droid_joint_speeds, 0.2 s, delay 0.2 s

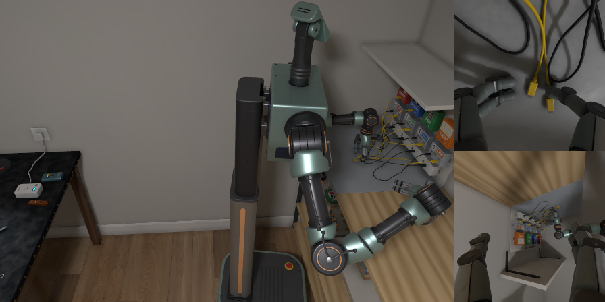R joints 11 41 122 86 -80 -127, 476 -177 286, 30 76 -58, -93 36 0, 126, tips 0 -75 146, 12 74 147, -12 74 147. L joints 6 25 94 25 -99 93, 447 381 1, 0 0 -100, 3 -100 0, 42, tips 0 32 129, 12 -27 131, -12 -27 131. Torso joints 799. Base. Camera -70 -1085 1096, -9 79 -60, 99 11 0

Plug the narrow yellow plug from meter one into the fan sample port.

[0.00, 0.00, 0.00, 0.00, 0.00, 0.00, 0.00, 0.000, 0.000, 0.000, 0.000, 0.000, 0.000, 0.000, 0.000, 0.000, 0.00, -0.03, 0.02, -0.03, -0.02, 0.01, 0.62, 0.000, -0.006, 0.007, 0.000, 0.000, 0.000, 0.000, 0.000, 0.000, 0.000, 0.000, 0.000, 0.00]
